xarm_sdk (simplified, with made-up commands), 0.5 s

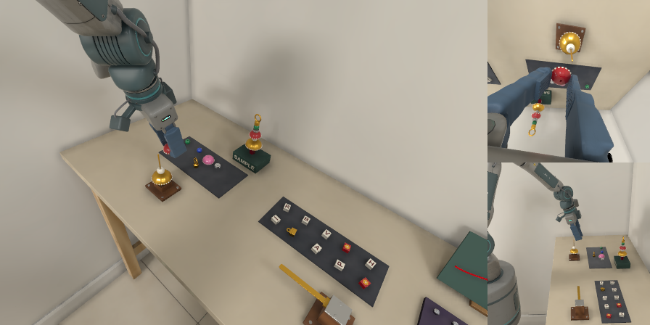R 522 161 140, 32 3 -95, 29 95 12, 30. Camera 192 -191 503, 67 32 -66, 51 -86 10
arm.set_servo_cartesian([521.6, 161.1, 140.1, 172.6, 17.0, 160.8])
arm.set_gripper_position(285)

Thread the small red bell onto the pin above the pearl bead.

arm.set_servo_cartesian([498.6, 182.2, 141.9, 172.1, 16.3, 160.7])
arm.set_gripper_position(230)
